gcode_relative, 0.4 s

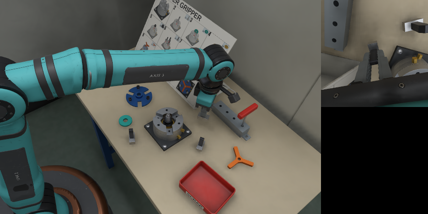R 717 -55 77, -1 0 -100, -78 -63 0, 14. Camera 324 -507 840, 27 55 -79, 90 -44 0

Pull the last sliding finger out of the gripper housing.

G91 G1 X1.0 Y0.0 Z-21.6 A0.0 B0.0 C0.0 S0.0
